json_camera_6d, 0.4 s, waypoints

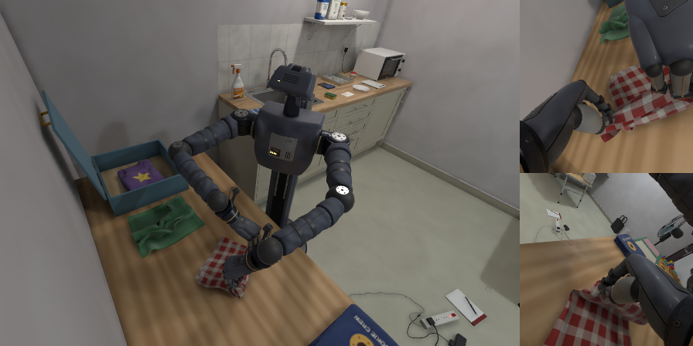R -28 265 936, 8 82 56, 93 14 -35, 0, tips 13 43 124, 21 47 124, 5 54 127, -12 47 122, -27 49 109. L -76 348 822, -2 79 61, 99 12 -12, 0, tips 16 -37 125, 21 -49 125, 8 -49 125, -12 -47 122, -28 -49 109. Base. Camera 1690, 9 -78 -62
{"right": {"position": [-0.028, 0.265, 0.936], "rotation": [0.364, -0.548, 0.753, 0.928, 0.141, -0.345], "gripper": 0.000, "thumb": [0.013, 0.043, 0.124], "index": [0.021, 0.047, 0.124], "middle": [0.005, 0.054, 0.127], "ring": [-0.012, 0.047, 0.122], "little": [-0.027, 0.049, 0.109]}, "left": {"position": [-0.076, 0.348, 0.822], "rotation": [0.167, -0.602, 0.781, 0.986, 0.117, -0.121], "gripper": 0.000, "thumb": [0.016, -0.037, 0.125], "index": [0.021, -0.049, 0.125], "middle": [0.008, -0.049, 0.125], "ring": [-0.012, -0.047, 0.122], "little": [-0.028, -0.049, 0.109]}, "base": [0.000, 0.000, 0.000]}

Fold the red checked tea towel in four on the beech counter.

{"right": {"position": [-0.006, 0.270, 0.932], "rotation": [0.322, -0.566, 0.759, 0.942, 0.115, -0.314], "gripper": 0.000, "thumb": [0.022, 0.084, 0.098], "index": [0.018, 0.025, 0.112], "middle": [0.005, 0.038, 0.118], "ring": [-0.012, 0.047, 0.122], "little": [-0.027, 0.050, 0.109]}, "left": {"position": [-0.049, 0.355, 0.817], "rotation": [0.123, -0.608, 0.784, 0.992, 0.090, -0.086], "gripper": 0.000, "thumb": [0.022, -0.080, 0.099], "index": [0.019, -0.026, 0.113], "middle": [0.005, -0.039, 0.119], "ring": [-0.012, -0.047, 0.122], "little": [-0.028, -0.050, 0.109]}, "base": [0.000, 0.000, -0.055]}
